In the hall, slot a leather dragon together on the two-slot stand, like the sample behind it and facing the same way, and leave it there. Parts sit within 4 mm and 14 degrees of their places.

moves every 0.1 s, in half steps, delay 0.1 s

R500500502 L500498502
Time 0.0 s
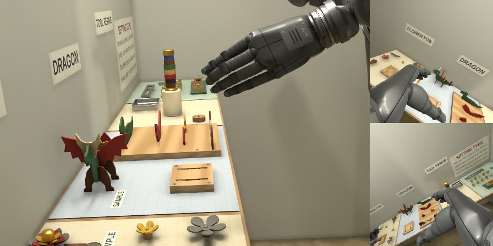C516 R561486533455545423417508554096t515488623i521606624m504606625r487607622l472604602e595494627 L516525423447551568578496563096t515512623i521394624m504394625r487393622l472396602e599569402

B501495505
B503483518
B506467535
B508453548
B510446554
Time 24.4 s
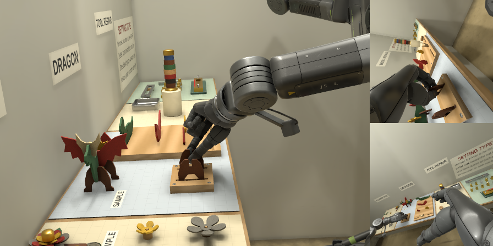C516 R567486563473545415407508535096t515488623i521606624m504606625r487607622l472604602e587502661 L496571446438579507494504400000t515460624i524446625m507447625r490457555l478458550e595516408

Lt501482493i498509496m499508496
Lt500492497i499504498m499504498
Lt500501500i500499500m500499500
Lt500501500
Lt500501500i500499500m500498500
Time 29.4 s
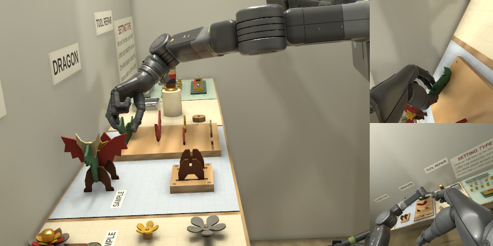C516 R566486563473545415407509535096t515488623i521606624m504606625r487607622l472604602e587502661 L456571500498582442600500497016t515468624i524438625m507438625r490460566l479461560e534515469

hold
Lt500496500i500505500m500505500
Lt500496500i500505500m500505500
Lt500496500i500505500m500505500
Lt500496500i500505500m500505500
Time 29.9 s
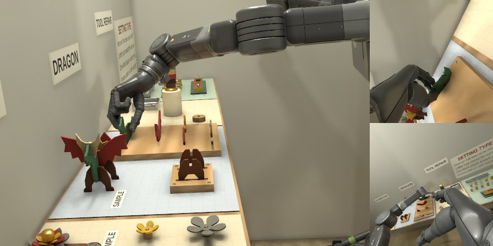C516 R566486563473545415407509535096t515488623i521606624m504606625r487607622l472604602e587502661 L456571500498582442600500497004t515463624i524444625m507445625r490460566l479461560e534515469

Lt499500500i500503500m499500500
L502496500t501491497i499504498m499503498r500500499l500499499
L502484500t502482492i498507496m499507495r500500497l501500497
L502466498t503476489i497510495m499510494l501500497
L507446489t502478491r500500497l501500497
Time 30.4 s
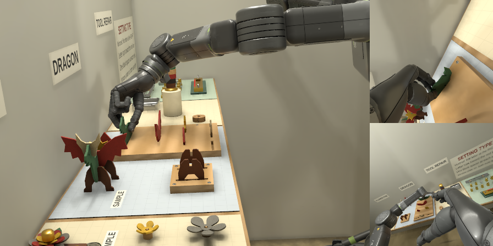C516 R566486563473545415407509535096t515488623i521606624m504606625r487607622l472604602e587502661 L456569500498582442600500497000t515460624i524446625m506446624r490460564l479461558e534513469

L516436475500500502500i497511495m500510495r500500497l501500497
L533432451
L549438426500500504500r500500497l500500498e535466411
L564452402500502504500e551472388
L573466389r500499497l500499498
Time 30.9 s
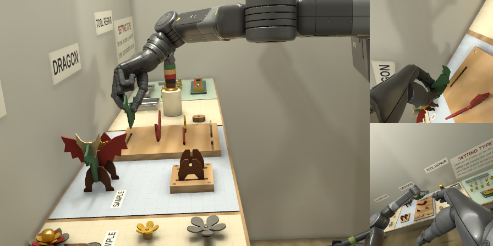C516 R566486563473545415407509535096t515488623i521606624m504606625r487607622l472604602e587502661 L462555491497582442600502497000t515460624i523446625m507446625r490460560l479461554e539507457

L578480381500500502500
L578488381502500504500
L576498383m498511495r500499499l500499499
L573502389500502502500
L566508402500502502500
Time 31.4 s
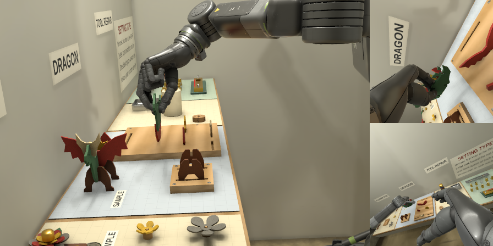C516 R567486563473545415407508535096t515488623i521606624m504606625r487607622l472604602e587502661 L482551459493582443600506495000t515460624i523446625m507447625r490459557l479459552e565509423

L556510417t503479491r499499499l500499499
L542514438500500502500
L531514455
L518514476
L509514489
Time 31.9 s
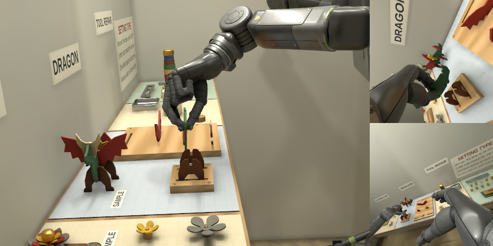C516 R567486563473545415407508535096t515488623i521606624m504606625r487607622l472604602e587502661 L494554441491582443600508494000t515460624i523446625m506447625r490458556l478458551e581513413

hold
hold
hold
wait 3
L502498504
hold
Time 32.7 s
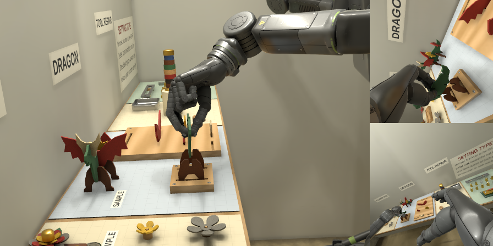C516 R567486563473545415407508535096t515488623i521606624m504606625r487607622l472604602e587502661 L494556440491582443600507495000t515460624i523446625m506447625r490458556l478458551e581513413

hold
L502496502
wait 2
L502500502498502498500
L502504504494506495500
L502508504495508493500
L502510502496506496500
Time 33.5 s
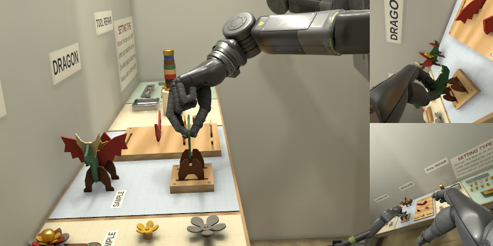C516 R567486563473545415407508535096t515488623i521606624m504606625r487607622l472604602e587502661 L494557440491581441600504491000t515460624i523446625m506447625r490458556l478458551e581513413

L502510500498502498500
L502510500
L502510502
L502510502
L502508502
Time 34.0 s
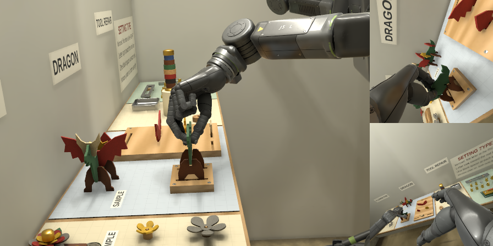C516 R567486563473545415407508535096t515488623i521606624m504606625r487607622l472604602e587502661 L495560440492580441599503490000t515460624i523446625m506447625r490458556l478458551e581513413

L502504502
L502504502
L502504502t502479491i498510496
L502506502
L502508500
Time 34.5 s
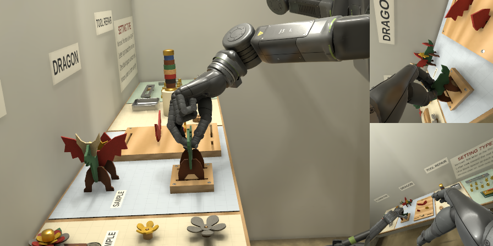C516 R567486563473545415407508535096t515488623i521606624m504606625r487607622l472604602e587502661 L495562440491580441599503490000t515460624i523446625m506447625r490458556l478458551e581514413

L502510500
L502508500
L502506502
hold
hold
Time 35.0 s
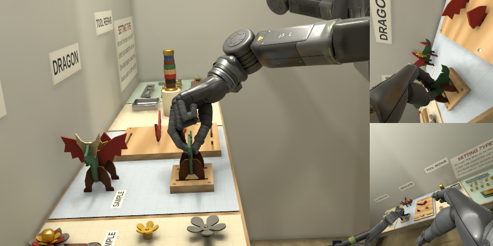C516 R567486563473545415407508535096t515488623i521606624m504606625r487607622l472604602e587502661 L495565440492580441599503490000t515460624i523446625m506447625r490458556l478458551e580514413

Lt501481492i498509497m499510495
L500498502498500500500t501491497i499504499m499504498
Lt500501500i500500499m500499500
L502498502500500500500t500501500i500499500
L502498500t500501500i500498500m500499500
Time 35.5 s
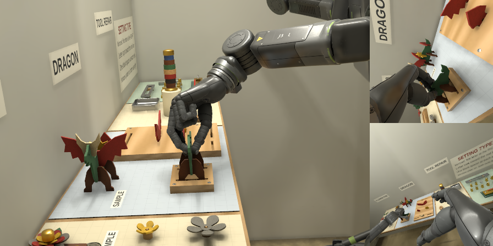C516 R567486563473545415407508535096t515488623i521606624m504606625r487607622l472604602e587502661 L495565440492580440599503490001t515462624i524445625m506446625r490458556l478458551e580514413

L502496500t500502500i500498500m500498500
L502494500t500504500i500496500m500496500
L502490502t500506500i500495500m500493500r500500503l500502504
L502480502r500501504l500501503e498488500
L499472506i500497500r500500505l501502506e498488502
